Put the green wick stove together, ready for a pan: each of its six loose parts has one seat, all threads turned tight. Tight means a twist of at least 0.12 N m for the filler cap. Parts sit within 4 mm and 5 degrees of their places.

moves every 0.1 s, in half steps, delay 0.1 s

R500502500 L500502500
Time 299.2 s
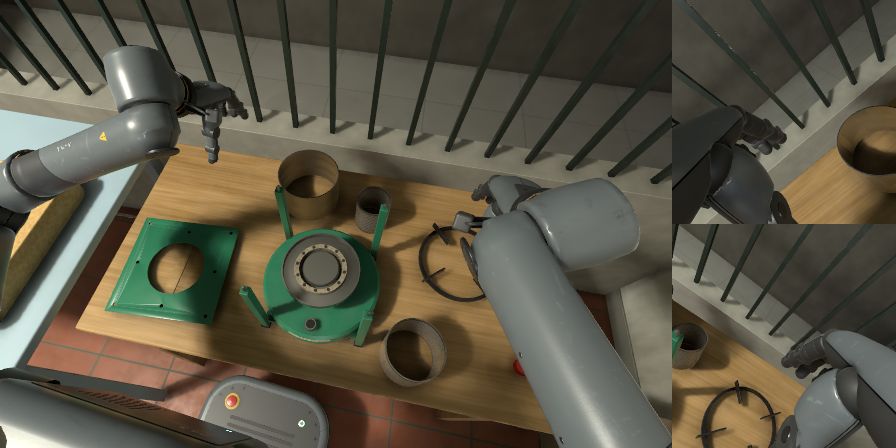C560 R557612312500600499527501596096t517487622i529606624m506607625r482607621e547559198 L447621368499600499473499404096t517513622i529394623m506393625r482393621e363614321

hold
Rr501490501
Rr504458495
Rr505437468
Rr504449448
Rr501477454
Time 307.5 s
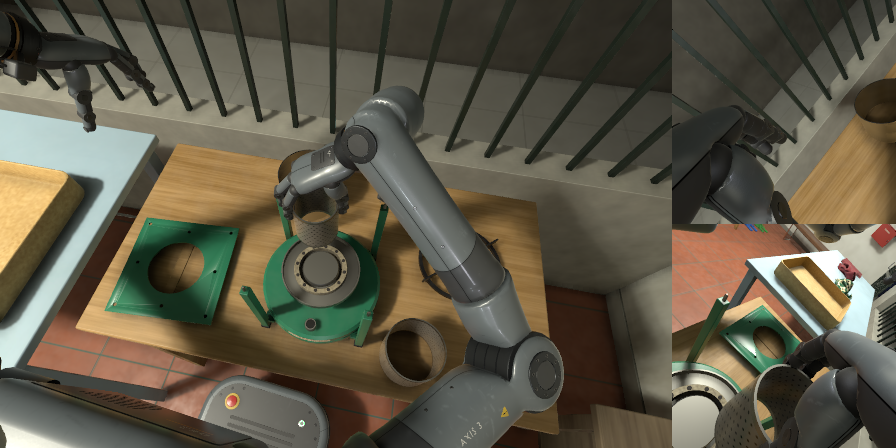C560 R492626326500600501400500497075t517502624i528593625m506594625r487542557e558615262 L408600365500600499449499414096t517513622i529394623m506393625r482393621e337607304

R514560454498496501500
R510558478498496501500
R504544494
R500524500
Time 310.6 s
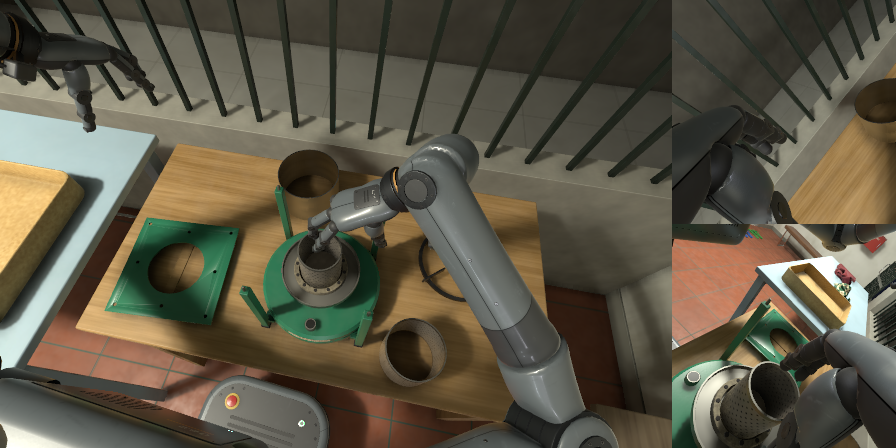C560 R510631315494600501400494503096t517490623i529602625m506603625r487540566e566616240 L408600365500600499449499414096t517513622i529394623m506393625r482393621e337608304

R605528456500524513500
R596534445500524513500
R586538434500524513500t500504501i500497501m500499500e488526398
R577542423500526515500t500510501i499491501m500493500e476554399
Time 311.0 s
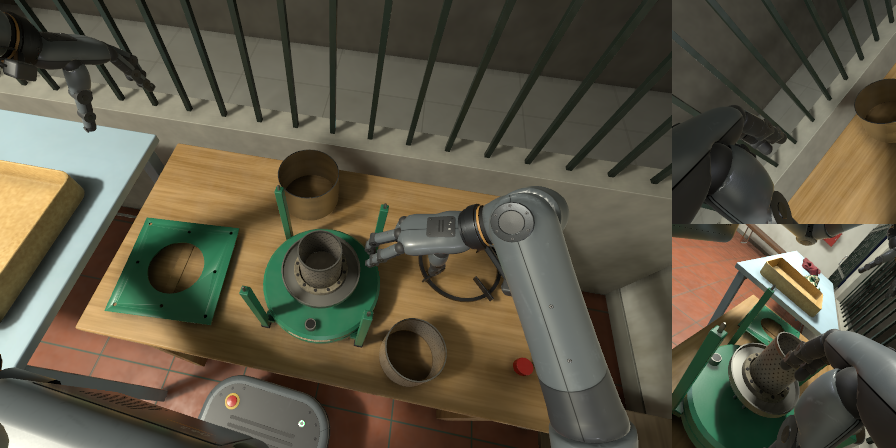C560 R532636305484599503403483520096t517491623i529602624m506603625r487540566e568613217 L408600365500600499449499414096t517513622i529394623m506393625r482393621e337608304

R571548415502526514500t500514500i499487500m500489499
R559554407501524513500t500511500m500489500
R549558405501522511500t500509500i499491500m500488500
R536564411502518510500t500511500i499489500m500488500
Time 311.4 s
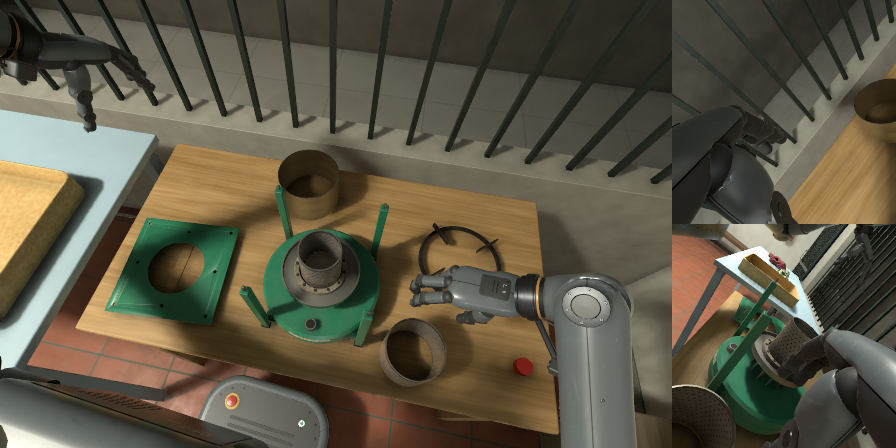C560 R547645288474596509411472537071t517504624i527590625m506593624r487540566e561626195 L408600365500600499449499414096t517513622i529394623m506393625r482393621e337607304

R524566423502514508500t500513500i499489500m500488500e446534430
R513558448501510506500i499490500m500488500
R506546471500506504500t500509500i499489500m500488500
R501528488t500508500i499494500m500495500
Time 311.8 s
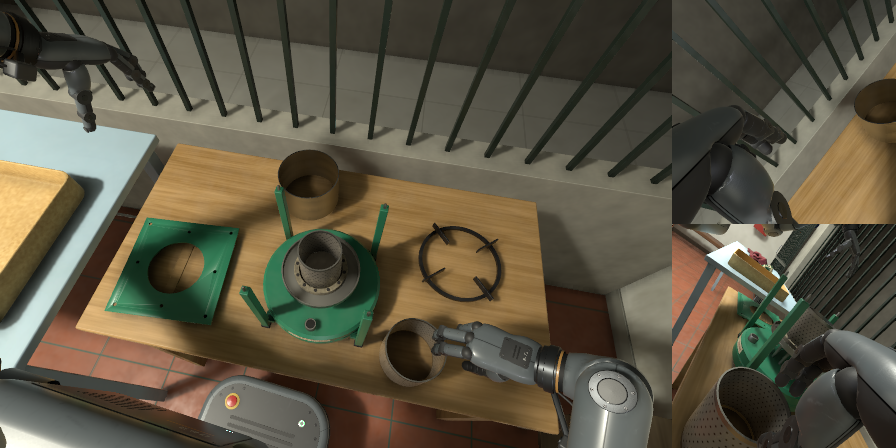C560 R553658271469594514418466546044t517517624i526577625m506578625r487540566e549634180 L408600365500600499449499414096t517513622i529394623m506393625r482393621e337607304

Rt500502500i500495500m500495500
Rt500503500
Rt500504499i500496499m500496499
Rt500502500i500499500m500499500
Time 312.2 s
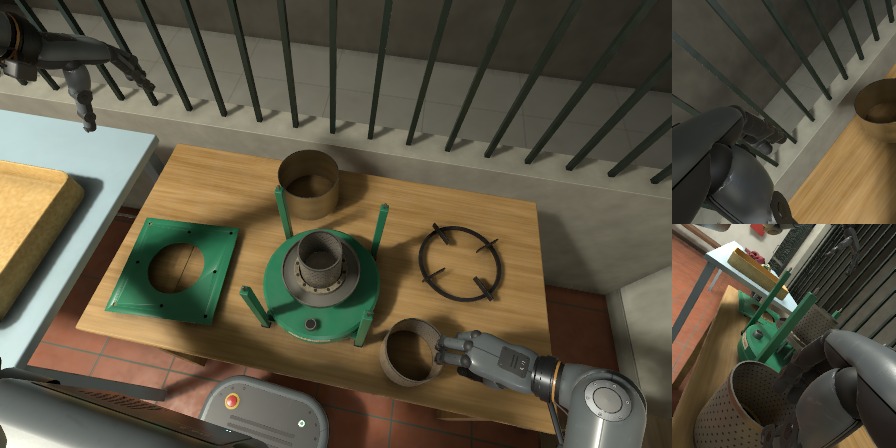C560 R553661270468594514419465547030t517523624i526570625m506570625r487540566e548636179 L408600365499600499449499414096t517513622i529394623m506393625r482393621e337607304

Rt500501500
R499510498i500501500
R497524497498500501500
R497538497t500502500i500498500m500499500
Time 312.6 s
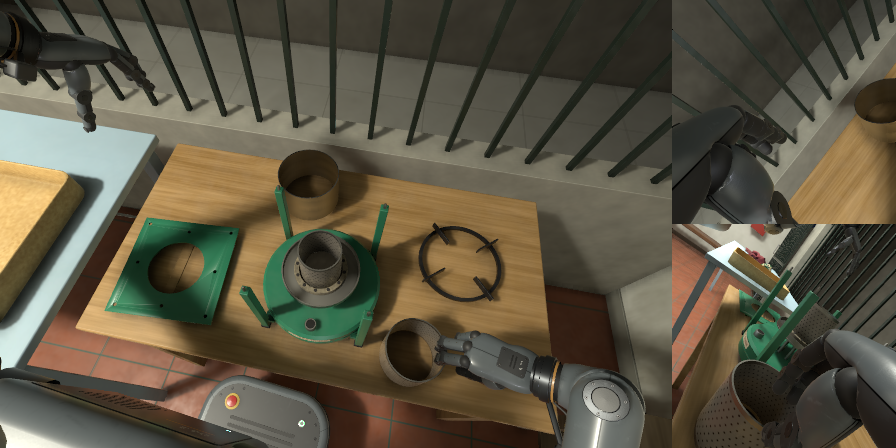C560 R553662270468594514419465547028t517524624i526569625m506569625r487540566e548636179 L408600365499600499449499414096t517513622i529394623m506393625r482393621e337607304

R497542499t500507499i500496500m500497499r500500499
R499540498t500504500m500496500r500500501
R500532500t500508498i500497499m500496499r500500499
R500522500500500500500t500499500i500499500m500499500r500500501
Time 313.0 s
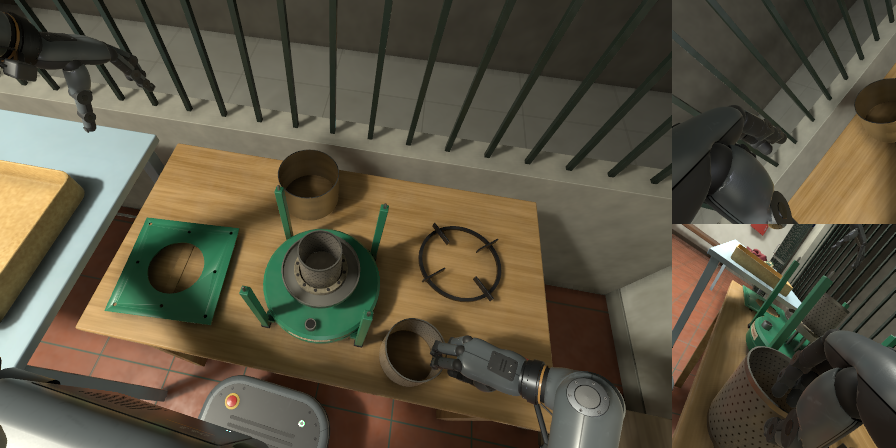C560 R552670269468594513419465548020t517529623i525565625m506566624r487540566e546638178 L408600365499600499449499414096t517513622i529394623m506393625r482393621e337607304

hold
Rt500497501
Rt500500501i500498500m500499500
Rt500504500i500495500m500496500
Rt500505500
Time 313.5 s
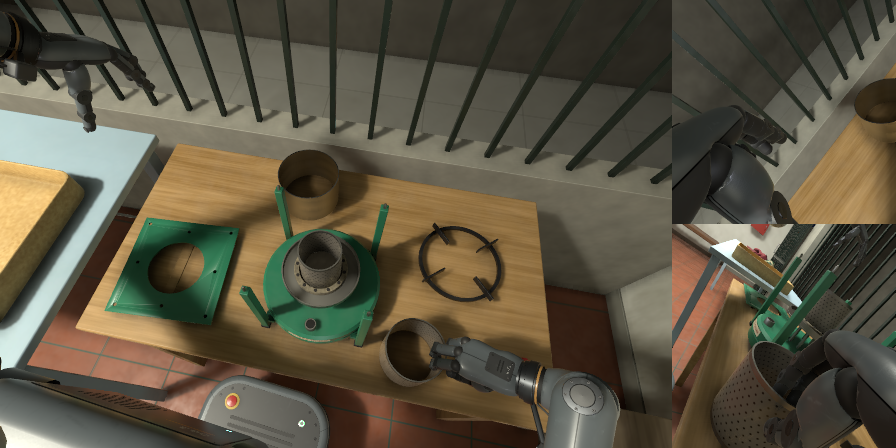C560 R552672269467594513419465548019t517529624i525564625m506565624r487540567e546639179 L408600365499600499449499414096t517513622i529394623m506393625r482393621e337607304

Rt500505500i500495500m500496500
Rt500504500i500495500m500496500
Rt500505500i500495500m500496500
Rt500505500m500496500
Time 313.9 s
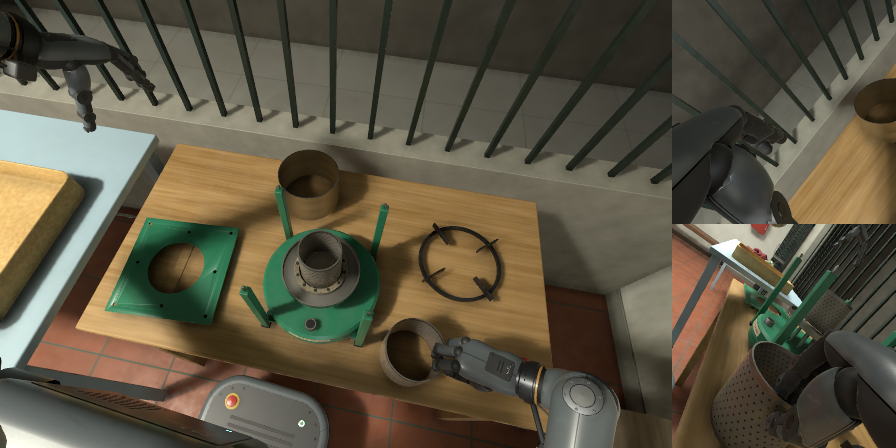C560 R552672269468594513419465548009t517534624i525559625m506560624r487540567e546639179 L408600365499600499449499414096t517513622i529394623m506393625r482393621e337607304

Rt500505500i500500499m500496501
Rt500505500i500501500m500496501
R500490500t500500499m500495500
R500474500t501509496i500494498m500495497r500500499
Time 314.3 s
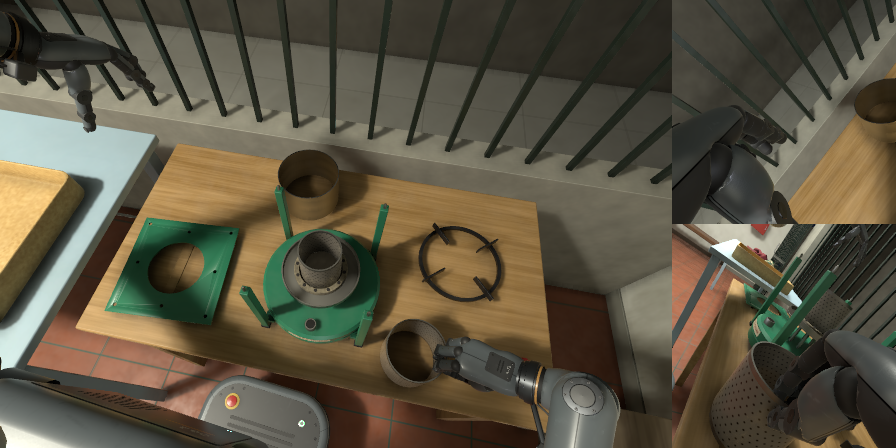C560 R552672269468594513419465548001t517539624i524557625m506556626r487540567e546639179 L408600365499600499449499414096t517513622i529394623m506393625r482393621e337607304

R500460500t502521492i499489496m500491494r500500497e508484498
R499454498t504530486i499485494m500487492
R497458499r500500497
R500470500t504527487i499484494m500486492r500500497
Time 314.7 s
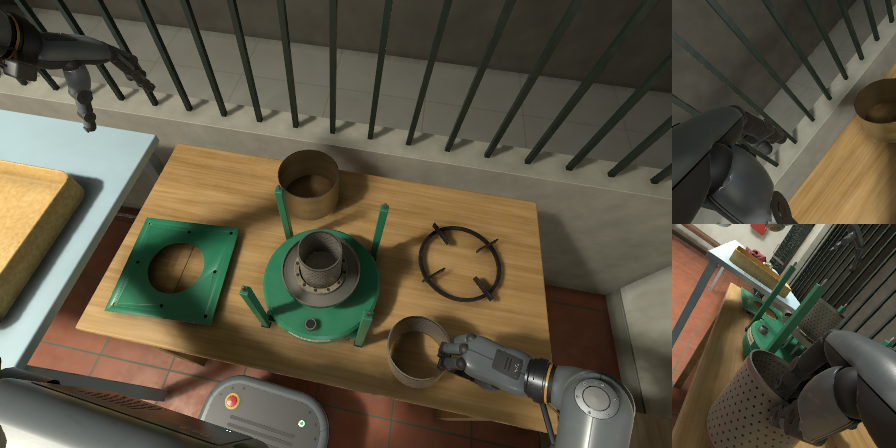C560 R552664269468594513419465548000t517541623i524556625m506555625r487540564e547636178 L408600365499600499449499414096t517513622i529394623m506393625r482393621e337607304

R500484500r500500497
Rr500500497
R500500500
Ri499485493r500501497
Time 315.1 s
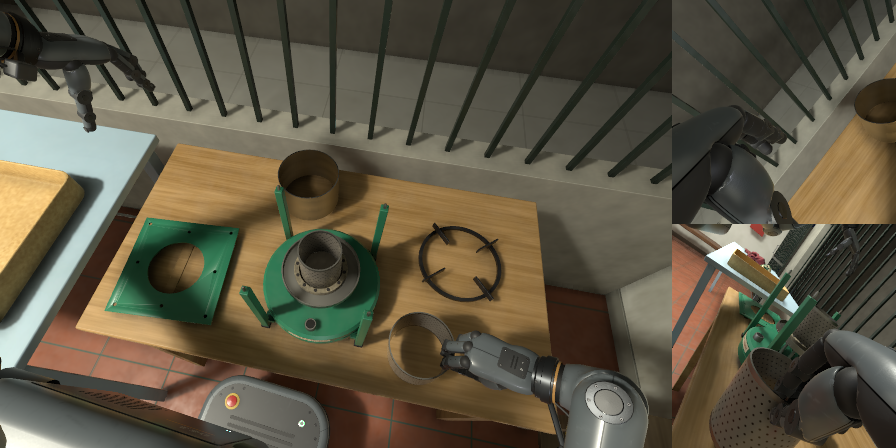C560 R552660269468594513419465548000t516541623i524556625m506555625r487540561e548635178 L408600365499600499449499414096t517513622i529394623m506393625r482393621e337607304

R500500500
R501486506
R500464513501500502500r500501498
R499442527
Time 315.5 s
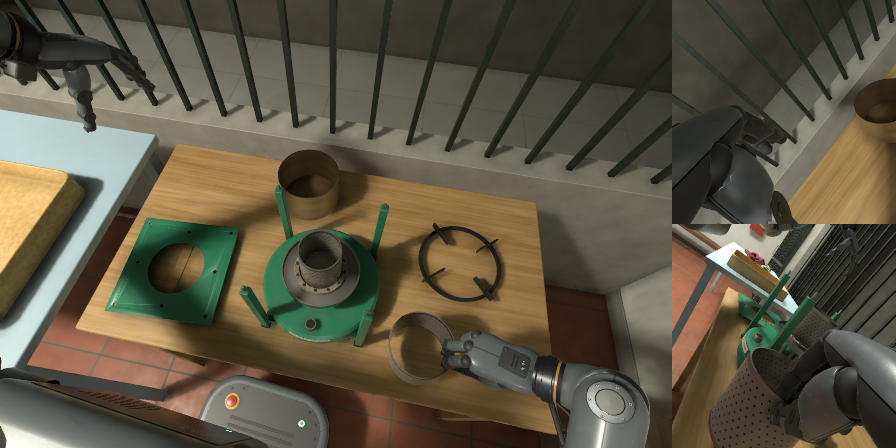C560 R552658270468594513419465548000t516541623i524556625m506555625r487541558e548635179 L408600365499600499449499414096t517513622i529394623m506393625r482393621e337607304

R499426540e537470534
R497416552500498500500
R493414556
R488416560501492502500
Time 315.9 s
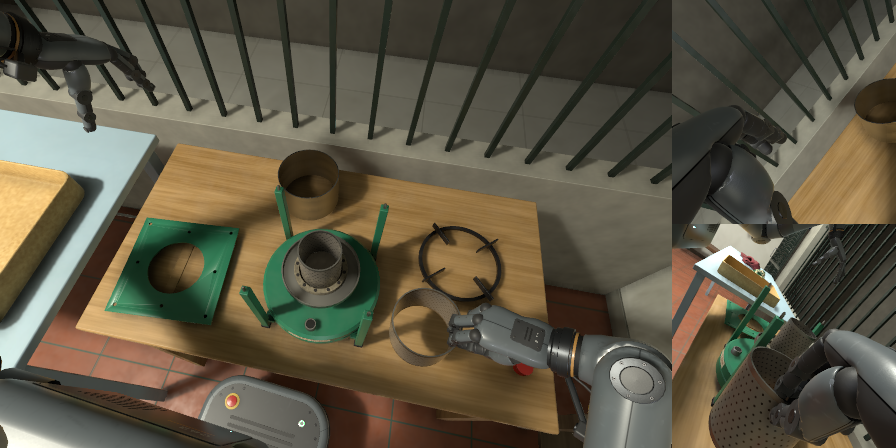C560 R552643278467594513419465547000t516541623i524556625m506555625r487542556e555629186 L408600365499600499449499414096t517513622i529394623m506393625r482393621e337608304

R484418562502484504500
R477422565501480506500e541432580
R471428566501476506500
R465434562501476506500
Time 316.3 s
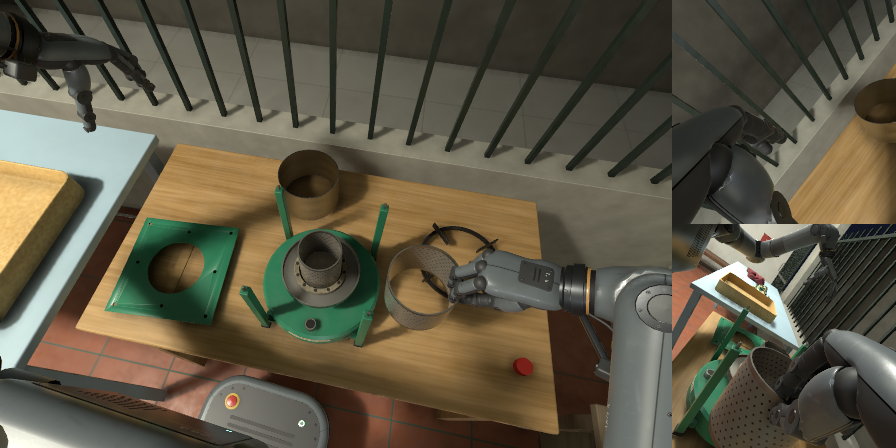C560 R549625292464593509415464539000t516541623i524556625m506555625r487542556e565618201 L408600365499600499449499414096t517513622i529394623m506393625r482393621e337608304

R459442559501476506500
R448448559501474506500
R434454559501472506500
R419466555501472506500
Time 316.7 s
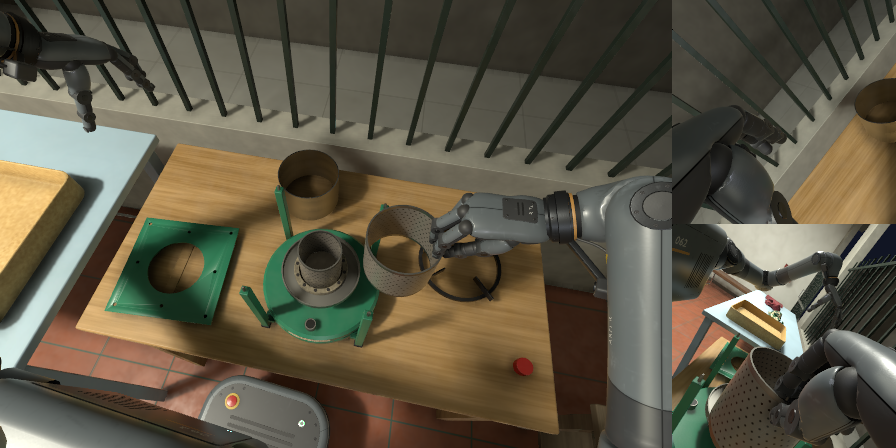C560 R540612304459591501411460522000t516541623i524556625m506555625r487542556e569608221 L408600365499600499449499414096t517513622i529394623m506393625r482393621e337607304

R408478544501474506500t505526488r500501500
R402496532500476504500
R402514521500478504500
R422536512500484504500
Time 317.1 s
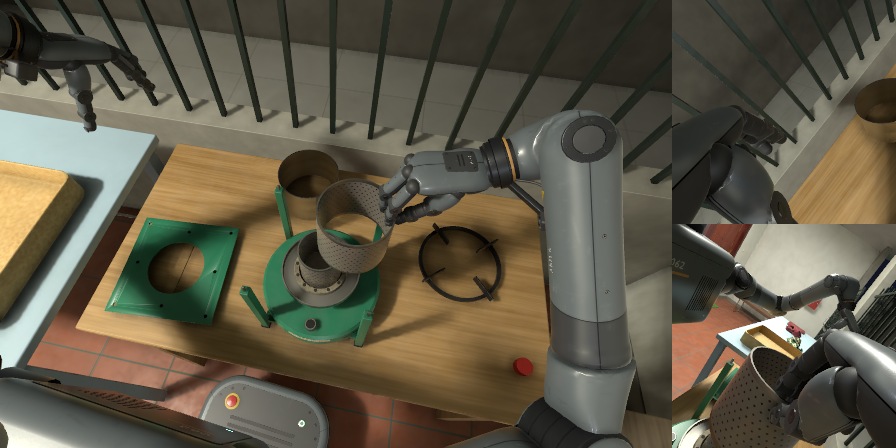C560 R520607314457590491410457504000t517541623i524556625m506555625r486543556e566613242 L408600365499600499449499414096t517513622i529394623m506393625r482393621e337607304

R450556505502490504500e493528508
R477568502e498522492
R493572499501498502500
R502572499
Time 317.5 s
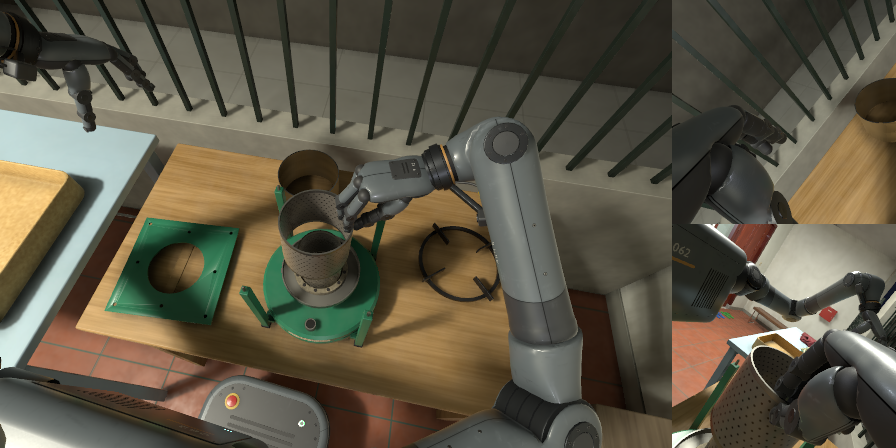C560 R508617316456589487411456496000t517541623i524556624m506555624r486543556e564618246 L408600365499600499449499414096t517513622i529394623m506393625r482393621e337607304

R500572500
R500562500
R500548500
R502530499
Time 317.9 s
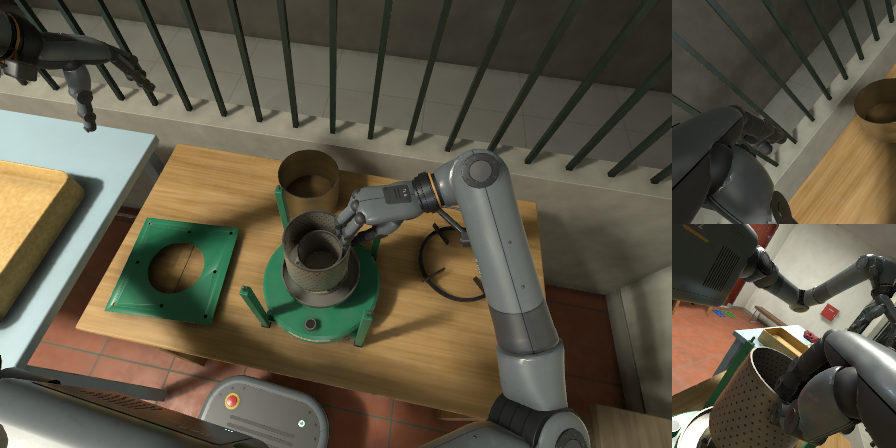C560 R508632316456589487411455496000t517541623i524555624m506555624r486543556e563624243 L408600365499600499449499414096t517513622i529394623m506393625r482393621e337608304

R500512500
hold
hold
R502502499
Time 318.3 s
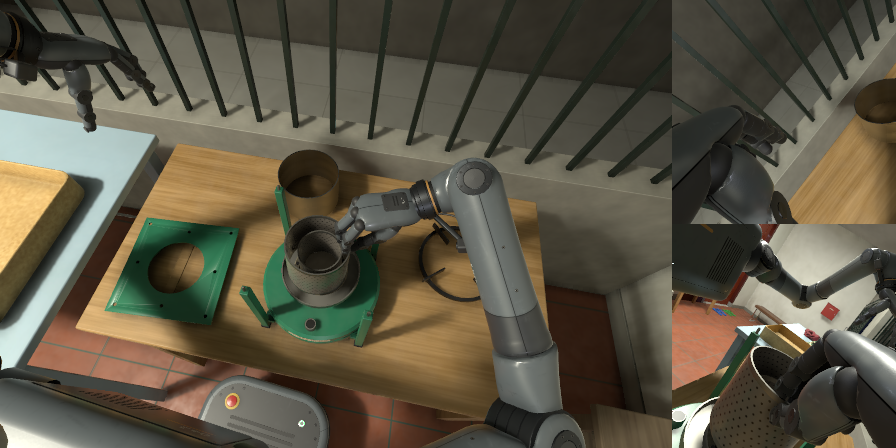C560 R508636316456589487411455496000t517541623i524556624m506555624r486543556e563626243 L408600365499600499449499414096t517513622i529394623m506393625r482393621e337607304

R503508501500500496500
R504512505503500492500
R502516504
R501520502
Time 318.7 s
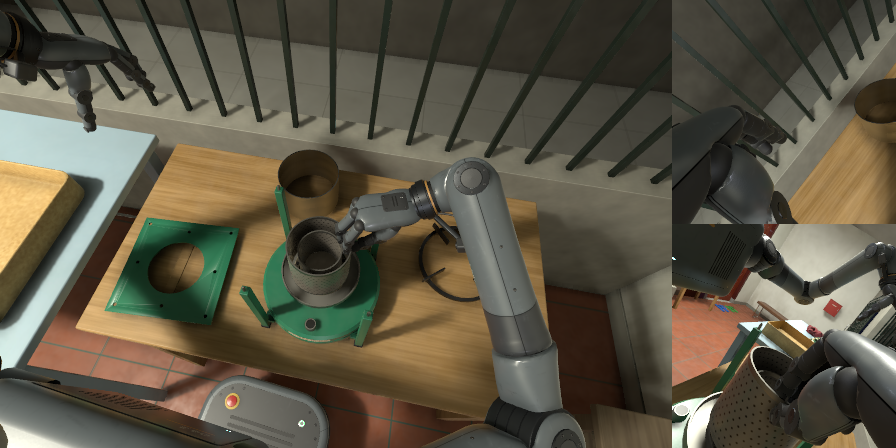C560 R509637316459590488409458495000t517541623i524556624m506555624r486543556e563626243 L408600365499600499449499414096t517513622i529394623m506393625r482393621e337608304

R500522500500500500500
R500520500e501498497
R500512500
hold
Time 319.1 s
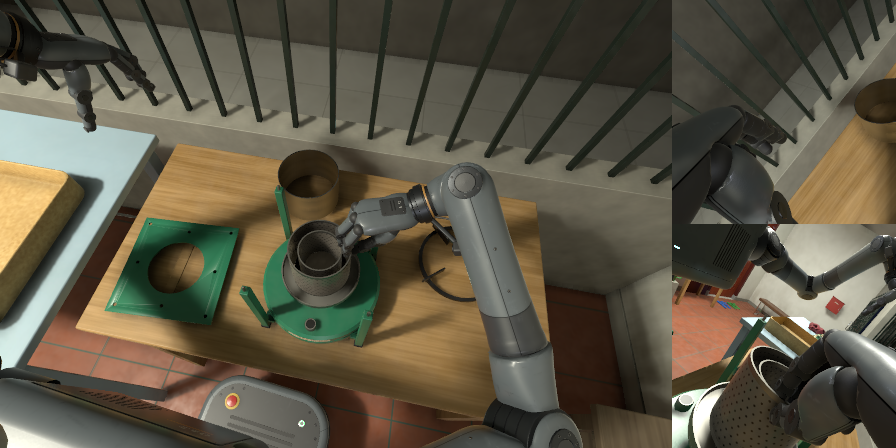C560 R509642316460591488409459495000t517541623i524555624m506555624r486543556e563627242 L408600365499600499449499414096t517513622i529394623m506393625r482393621e337607304

hold
hold
hold
Lr500502500
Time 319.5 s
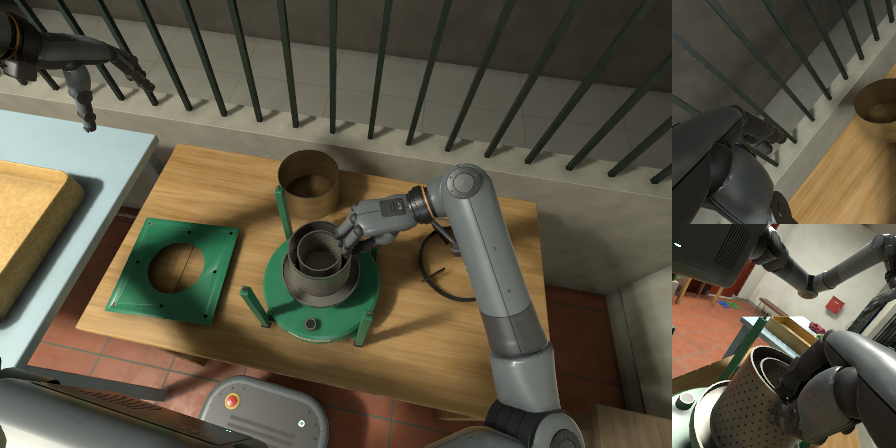C560 R509642316460591488409459495000t517541623i524556624m506555624r486543556e563626242 L408600365499600499449499414096t517513622i529394623m506393625r482393621e337607304

Lr502520501
Lr504551488
Lr505562459
Rt505526488m500485491 Lr503543450
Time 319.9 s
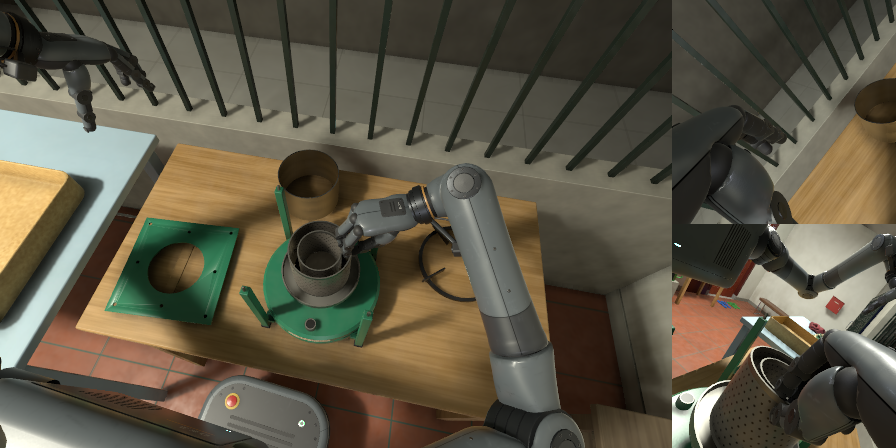C560 R509642316460591488409459495000t517541623i524555624m506555624r486543556e563626242 L408600365499600499449499414096t517513622i529394623m506393625r484418621e337607304

hold
Lr500502485
Lr500501494
Rt504520492i499488495m500489494 L502504499t500497501i500502501m500503500r500499495
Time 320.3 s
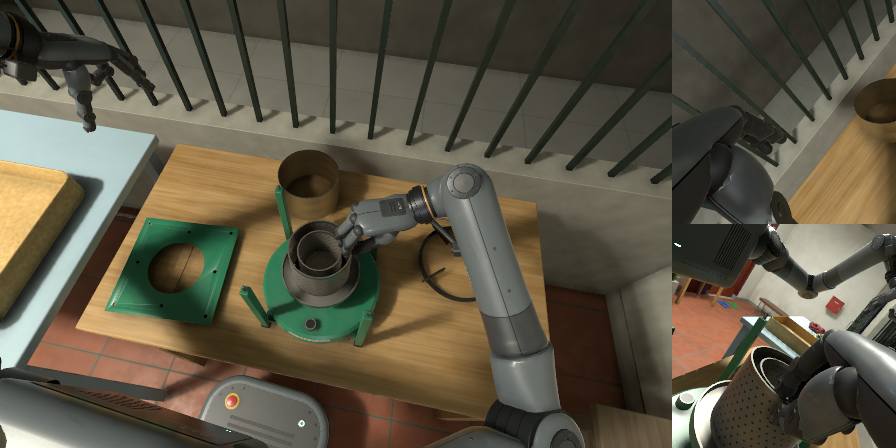C560 R509642316460591488409459495000t517541623i524555624m506554624r486543556e563626242 L408600365499600499449499414096t517513622i529394623m506393625r487460571e337607304

R502502499t501507498i500496499m500496498 L513514500502502499500t500492502i499508501m500508500
R504502498t500499500i500501500m500501500 L528528503504504498500t500488502i499511501m500512500
R504502500i500501500 L546544505505508496500t500490501i499512500m500512500
R504498500t500499500i500502500m500502500 L562558507508512494500t500489500i499511500m500512500
